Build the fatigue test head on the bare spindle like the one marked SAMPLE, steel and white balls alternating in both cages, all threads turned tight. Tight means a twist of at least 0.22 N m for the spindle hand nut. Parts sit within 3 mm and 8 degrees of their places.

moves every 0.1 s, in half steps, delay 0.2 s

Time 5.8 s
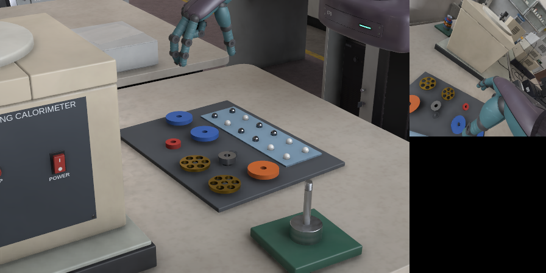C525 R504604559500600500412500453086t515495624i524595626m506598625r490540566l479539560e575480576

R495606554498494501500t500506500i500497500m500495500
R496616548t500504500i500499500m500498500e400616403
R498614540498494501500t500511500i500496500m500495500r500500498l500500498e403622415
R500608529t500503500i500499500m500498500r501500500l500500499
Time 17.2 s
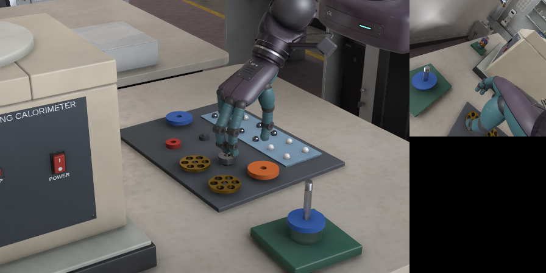C525 R519625508499600500426499432066t515506624i524587625m506588625r490540566l479539560e578498547

R471582543500488500500e444568462
R483574525e463568462
R492554513e480552470
Re492530481
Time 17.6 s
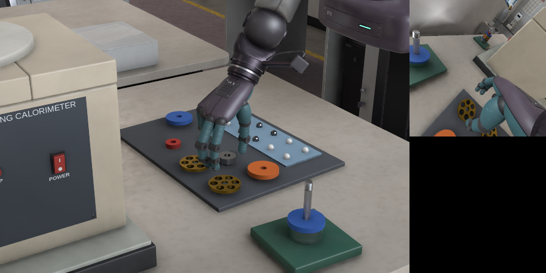C525 R512639517500600500432500427066t515506624i524587625m506588625r490540566l479539560e567508542

R499510503
hold
hold
R501512502
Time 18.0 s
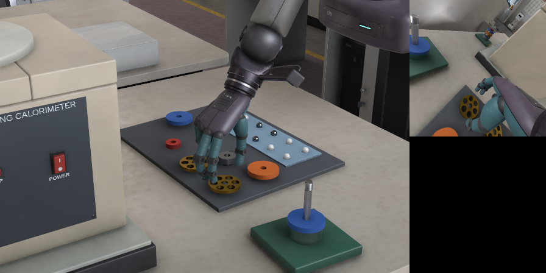C525 R512643517500600500432500427066t515506624i524587625m506588625r490540566l479539560e566511540

R501524502
R501532502
R501532502t500506500i500495500m500495500
R501524502
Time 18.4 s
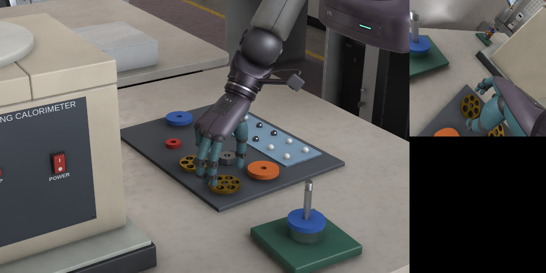C525 R512646517500600500432500427066t515506624i524587625m506588625r490540566l479539560e566514538

R501518502i500495500m500495500
R501510502t500504500i500495500m500495500
Rt500499500i500495500m500495500
Rt500501500i499500500m501500500
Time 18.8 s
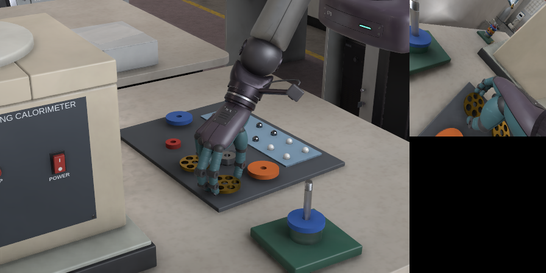C525 R512650517500600500432500427056t515511624i524581625m506582625r490540566l479539560e565518536

Rt500507500i499498500m500498500r500500499l500500499
R499500503t501514499i499497500m500497499r500500497l501500497
Rt501516499i500493500m500494499
Rm500493498r500500497l501501497
Rt501515498i499491499m500492498r500500497l501501497
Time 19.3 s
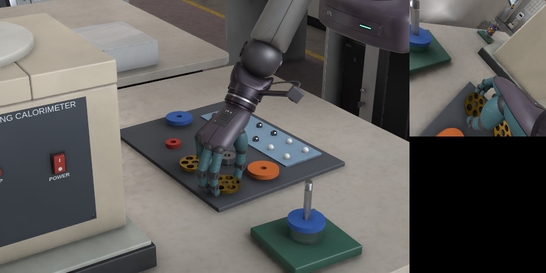C525 R512650517500600500432500427054t515512624i524581626m506581625r490540563l479539557e565518536

R501496502i499492499
R501492502m500493499r500500497l500500498
R501484502r500500497l500500498
R501474502500498500500
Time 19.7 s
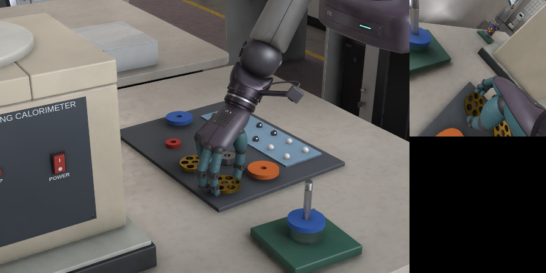C525 R512649517500600500432500427053t515512624i524580626m506581625r490540560l479540554e565518536

R499462503
R499456503r500501498l500501499
R499466503
hold
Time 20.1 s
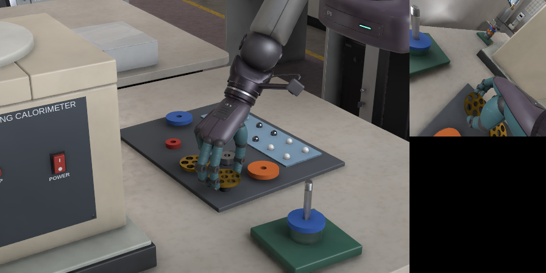C525 R512645517500600500432500426053t515512624i524580625m506581625r490540558l479540553e565513539

Rr499501499l500501499
R501496502
Re505502497
Rr500502499
hold
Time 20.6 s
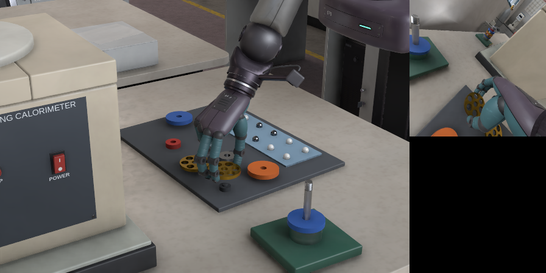C525 R512642517500600500432500427053t515512624i524580625m506581625r490542557l478541551e565511540

hold
hold
R503470501
R507440493499502498500
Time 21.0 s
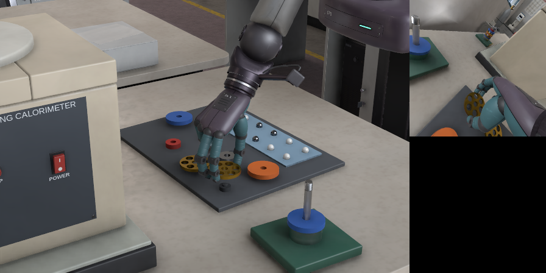C525 R512642517500600500432500426053t515512624i524580625m506581625r490543556l478541551e566511540

R519410478
R533398459500504500500
R551406435
R567422413500504500500
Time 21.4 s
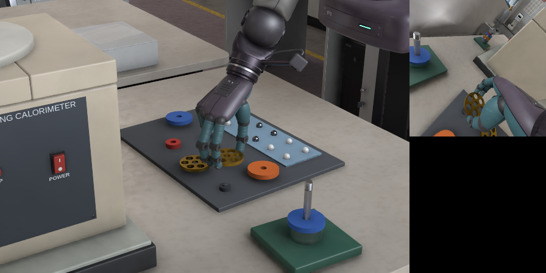C525 R514631514500600500431500427053t515512624i524580625m506581625r490543556l478541551e569501547

R576446397
R582464391500504500500
R584476387500504500500
R585484389500504500500
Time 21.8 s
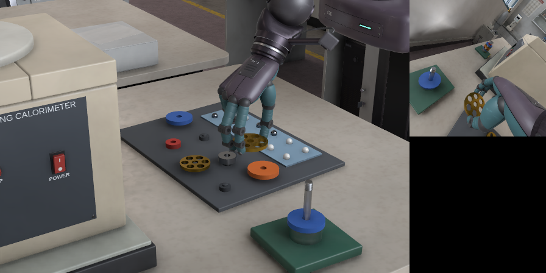C525 R528620496500600500430500429053t515512624i524580625m506581625r490543556l478541551e581495549

R581492397
R570502411500504500500
R551512433
R535520455
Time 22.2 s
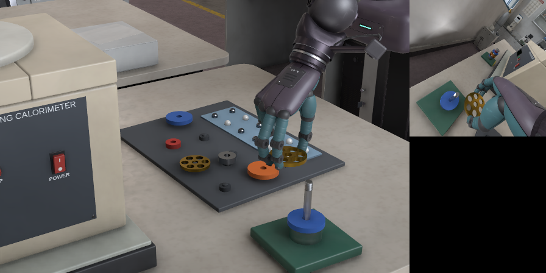C525 R539619480500600500428500430053t515512624i524580625m506581625r490543556l478541551e593498544

R519516478
R509508492
hold
hold
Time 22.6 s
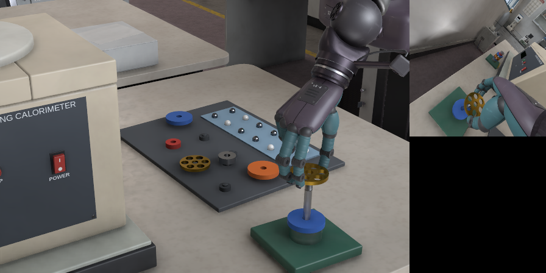C525 R544622474500600500428500431053t515512624i524580625m506581625r490543556l478541551e598503540

hold
R501502502
R501506502
R501508502
R499508503
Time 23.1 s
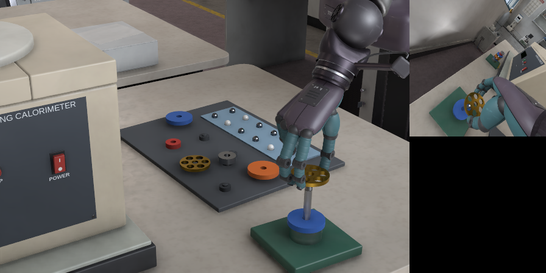C525 R544623474500600500428500431053t515512624i524580625m506581625r490543556l478541551e598503540

R499510503
R499510503
hold
hold
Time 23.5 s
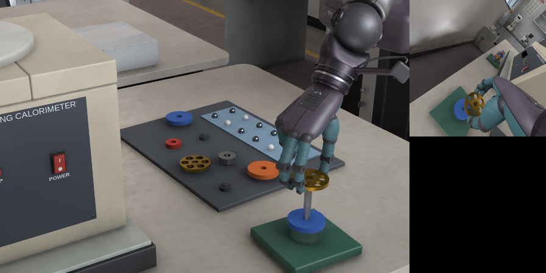C525 R544624474500600500428500431053t515512624i524580625m506581625r490543556l478541551e598505539

R501498502
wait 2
R501518502
R501540502
R501562502
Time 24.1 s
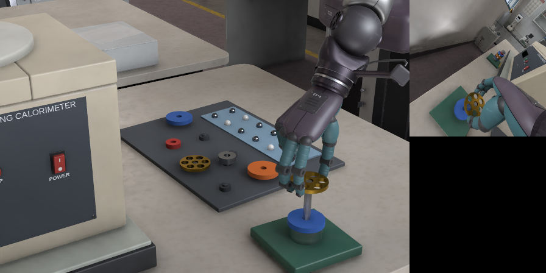C525 R543626474500600500428500431053t515512624i524580625m506581625r490543556l478541551e598505538

R502568503
R502562503
R502548503t500512499i500494499m500495499
R501530502t500504500i500498500m500498500
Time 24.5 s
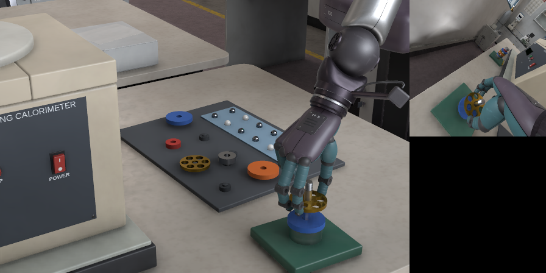C525 R544636474500600500428500431053t515512624i524580625m506581625r490543556l478541551e600514533

R499516503t500499500i500501500m500501500
Rt500497500i500503500m500503500
Rt501495500i500505500m500505500
R499496503t501495500i499506500m500505500r500498503l500500503
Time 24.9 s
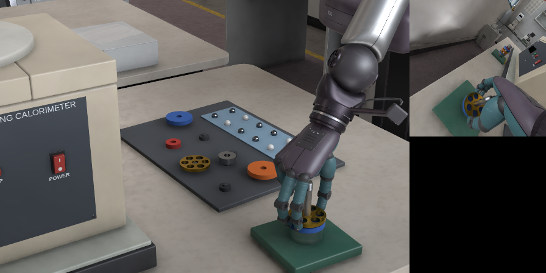C525 R544640474500600500428500431057t515510624i524582625m506583625r490543556l478541551e600517530

R501492502t500497500i499504500m500503500r500499503l500499503
R502474503r500498506l501497504
R502452503r500499503l501498505
R501424504l500500503
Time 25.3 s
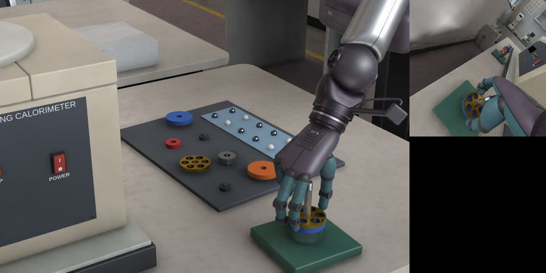C525 R544639474500600500428500431066t515506624i523587625m506587625r490542559l478540554e600516531

R499406503r500500502l500500503
R499402503
R501412502r500500502
R501440502r500500502l501500501
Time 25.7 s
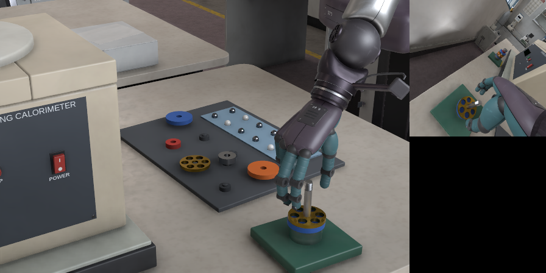C525 R543626474500600500428500431066t515506624i523587625m506587625r490541563l478539558e598506538

Rr500500502
Rr500500502
hold
Rr500499501
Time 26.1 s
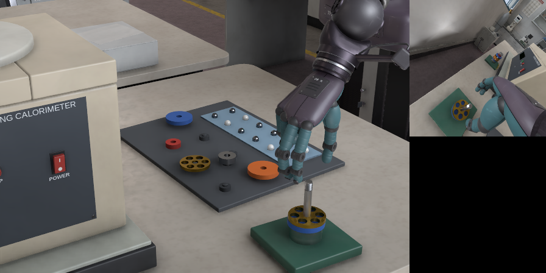C525 R543619474500600500428500431066t515506624i523587625m506587625r490541565l479539559e597501542

hold
Rm500499500
Rt500496501i498505501m499487496
Rt500489500i495512500m499466480
Rt500485499i494516499m500460461
Rt500486498i494512497m501472459
Ri496507498m501489473
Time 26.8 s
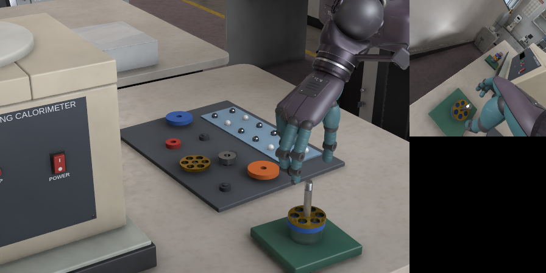C525 R543619474500600500428500431065t515499625i520596626m505562614r490540566l479539559e597501542

Rm501497489
Rm500499494
Rm500500495
R499496517498502501500t500515501i500488502
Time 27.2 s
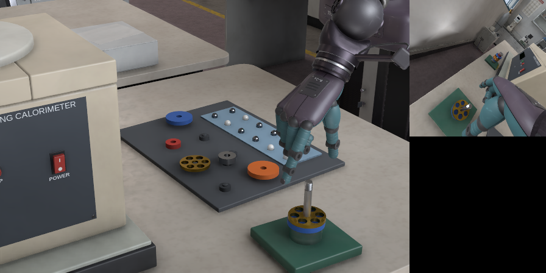C525 R543619474500600500428500431072t515488623i515606623m506543579r490540566l479539559e597501542

R496494541498506501500t501516501
R491494573500510500500t500513500i500487501
R488498601500514500500t500508496i500489492
R484504621500518500500t501510489i500489488
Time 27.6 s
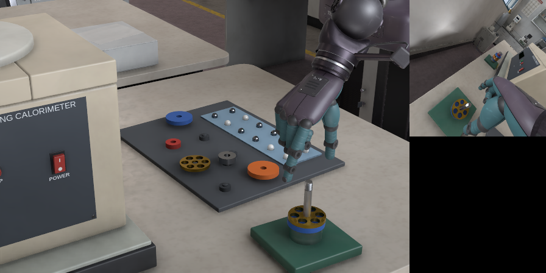C525 R543618477500600500427500432053t515502624i515595626m506543574r490540566l479539559e599499543

R481506632500520500500t501511483i501489483
R481506635500520500500t501509486i501490489
R480506637500520500500t500511492i501490494e523490513
R480506637500522500500t500510497i501490498e521494510
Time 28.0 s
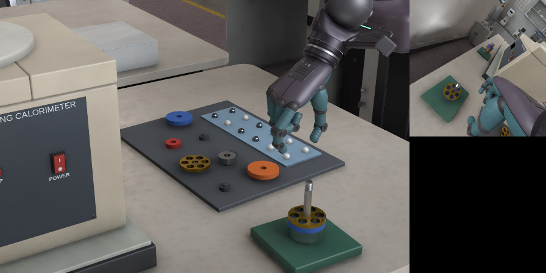C525 R540619497500600500420500440032t517514611i516579611m506543574r490540566l479539559e604496547

R480508637500522500500t501512499i501489499e515498505
R480508637500522500500i501495500e504500502
R480510637500520500500i501496500e495504496
R480516637502520499500t499494500e484510487
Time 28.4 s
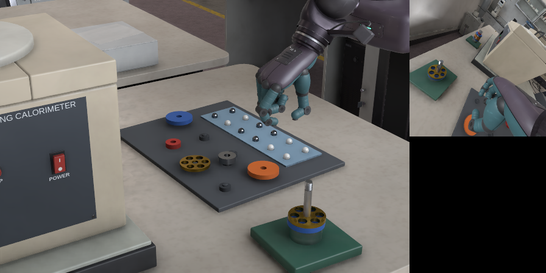C525 R537620519500600499413499450014t517526606i517567607m506543574r490540566l479539559e606495548

R481522635502522499500t500497500i500498500
R480532633502522499500t500501500
R482540629500522500500t501503500
R483556624500520500500t500501500
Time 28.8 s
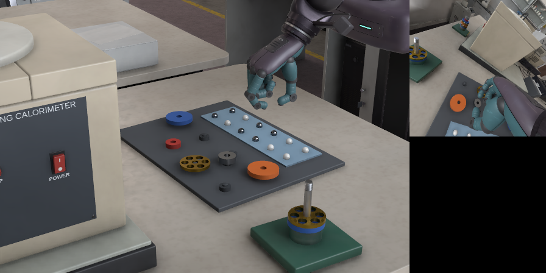C525 R533624544500600500407500462012t517526606i518564608m506543574r490540566l479539559e602498545

R485572613500520500500t500502499i500496499m500500499r500500499
R488588591500520500500t500502500i500499500m500500501r499500500e428636416
R492596565500520500500t500503499i500498499m500501500e443644425
R496594538500516500500t500501500i500502500m500500501r500500501e464634442
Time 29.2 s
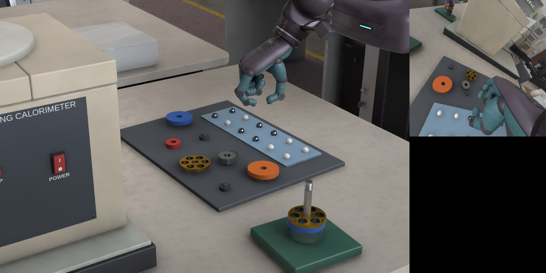C525 R530633561500600500404500472009t517529606i518563607m506543573r490540566l479539559e589513533

R499580520e478606459
R499558510t500499501i500501501
R501530504500502500500
hold
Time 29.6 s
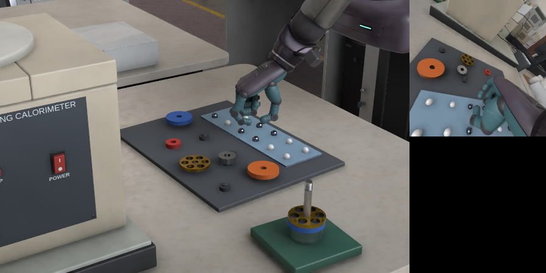C525 R529648567500600500402500480008t517531606i518564607m506543574r490540566l479539559e584533525

hold
R501500502
hold
hold
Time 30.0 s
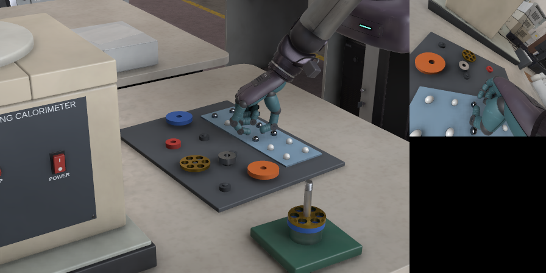C525 R529650567500600500402500481009t517530607i518564608m506543574r490540566l479539559e584535524

R499508503
R499516503t500505500i500495500
R499522503
R501520502i500495500
R501512502t500502500i501494500
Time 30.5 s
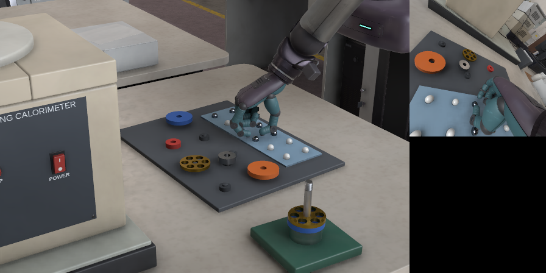C525 R529652568500600500402500481004t517533607i518561608m506543574r490540566l479539559e583537524

R501506502t500497500
R499504503t500498499i500499499
Rt500502498i500498498m500500499r500500499l500500499
Rt501506497i501497497m500500497r500500497l500500497
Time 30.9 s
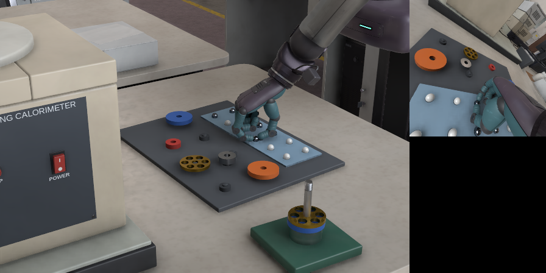C525 R529654567500600500402500480003t517532607i519557608m506543574r490540566l479539559e583539523

R501500502i501496498
R501498502t501506497i501494497m500500497r500500497
R501494502m500500497r500500497l501501498
R501490502m500500497r500500497l501501498
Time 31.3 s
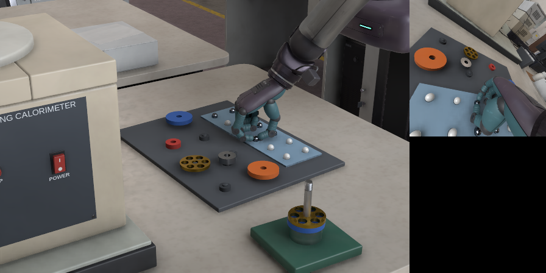C525 R529654567500600500402500481002t518534606i519558608m506543571r490540563l479539557e583539523

R501484502m500500497r500500497l501501498
R499480503m500500497r500500497l500500498
R499476503
R499472503m500500497r500501497l500500498e510476508
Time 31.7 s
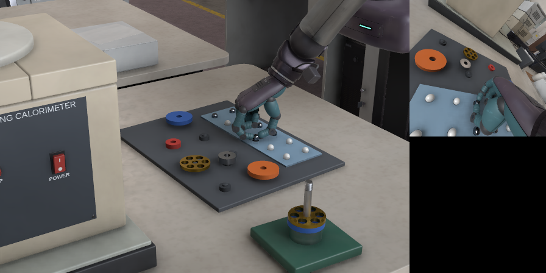C525 R529652567500600500402500480002t518534606i518558608m506543568r490540560l479540554e583537524

R501474502e512474507
R501480502e511480505
Rm500501498r499501499l500501499e504486502
hold
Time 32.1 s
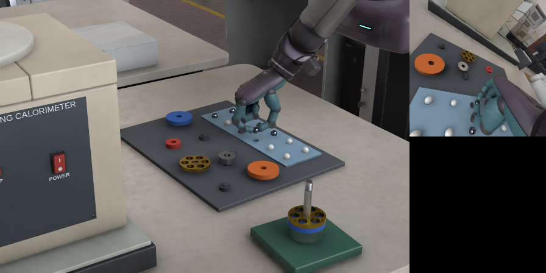C525 R529648567500600500402500480002t518534606i518558608m506543565r490541557l479540552e585532525

hold
Rm500501499r500502499l500501499
hold
R503486501500502500500
R502460496500508500500
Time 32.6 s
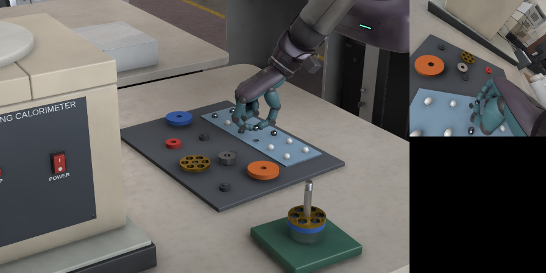C525 R529648567500600500402500481003t518534606i518558608m506545563r490543556l478542551e585532525

R504432481500518500500
R510412460500528500500
R515410435498536501500
R524418413500540500500
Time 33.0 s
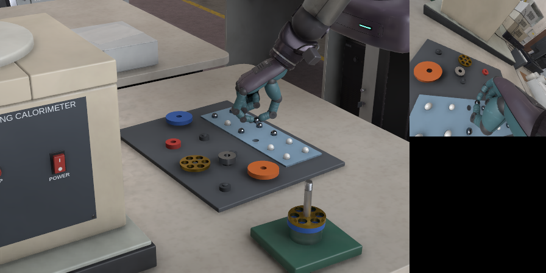C525 R530637563500600500400500491003t518534606i518558608m506545563r490543556l478542551e590518530

R529432395500542500500
R530448382500544500500
R533460375500544500500
R534472373500544500500e601538508
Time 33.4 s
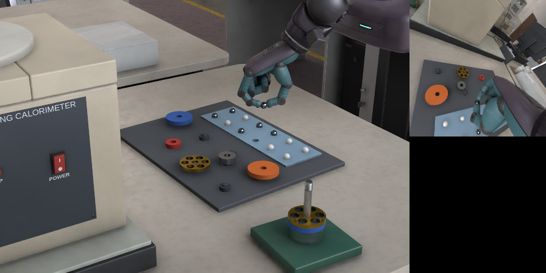C525 R533627548499600500401500512003t518534606i518558608m506545563r490543556l478542551e613505541

R534480373502544499500e573548495
R532484374502544499500e548554485
R531488372502544499500e531562475
R531492372499544498500
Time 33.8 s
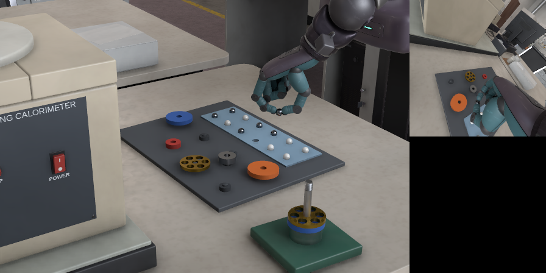C525 R539623524499600500408500540003t518534606i518558608m506545563r490543556l478542551e628512541

R532494371499544498500
R531494372499544498500
R530494370500542500500
R530494370500542500500
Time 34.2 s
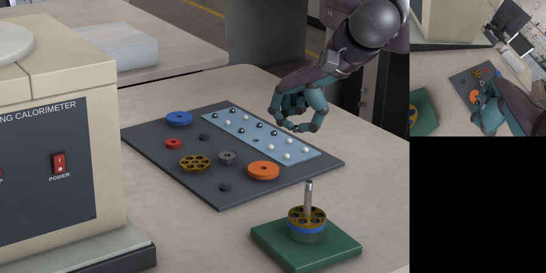C525 R544622505500600500419500559003t518534606i518558608m506545563r490543556l478542551e629523535

R529502373500542500500
R527514374499542498500
R520538399499534498500
R509566437
